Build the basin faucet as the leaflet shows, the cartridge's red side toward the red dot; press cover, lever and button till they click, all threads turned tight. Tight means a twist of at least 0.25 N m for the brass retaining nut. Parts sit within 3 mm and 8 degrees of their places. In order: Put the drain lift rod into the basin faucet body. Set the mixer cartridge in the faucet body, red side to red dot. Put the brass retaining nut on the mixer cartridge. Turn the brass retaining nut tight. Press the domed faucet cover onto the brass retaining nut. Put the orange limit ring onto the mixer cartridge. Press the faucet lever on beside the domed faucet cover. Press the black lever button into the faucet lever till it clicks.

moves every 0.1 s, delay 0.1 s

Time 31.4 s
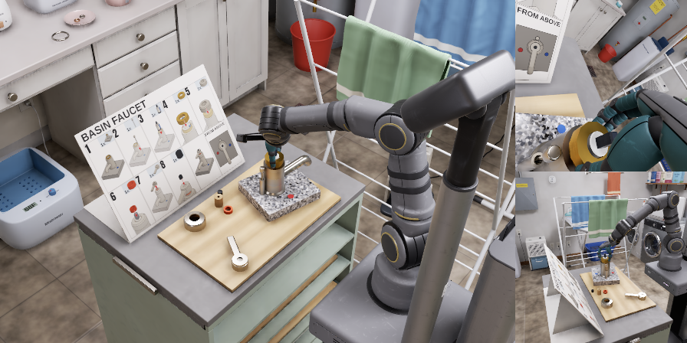C541 R511761568499600499526501597041t511511604i520564605m505565605e570686503

R501501502500574498500
R501501501500574499500
R501501501500560499500
R501501501500539499500
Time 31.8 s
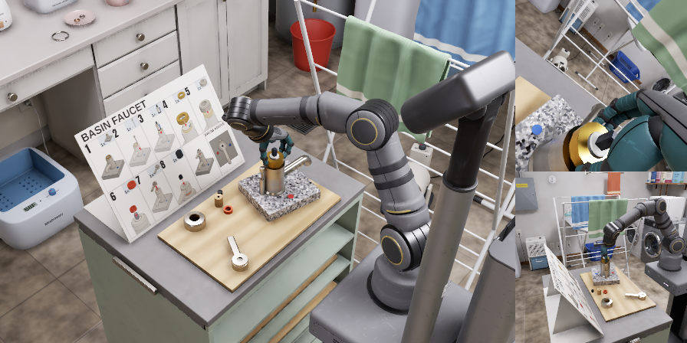C541 R512761568499600500586501551041t510511604i520564605m505565605e558696516

Rt507533491
hold
hold
hold
